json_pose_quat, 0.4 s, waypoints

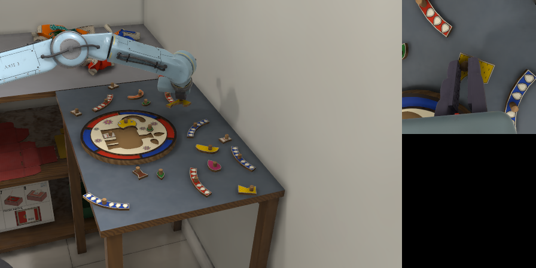R 826 76 72, 27 52 -81, 88 -47 -1, 11. Base. Camera 292 -1278 831, 35 77 -53, 92 -38 6
{"arm": {"position": [0.826, 0.076, 0.072], "rotation": [0.161, -0.816, -0.490, -0.261], "gripper": 0.011}, "base": [0.000, 0.000, 0.000]}

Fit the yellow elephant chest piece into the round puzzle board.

{"arm": {"position": [0.775, 0.076, 0.072], "rotation": [0.216, -0.684, -0.663, -0.217], "gripper": 0.000}}
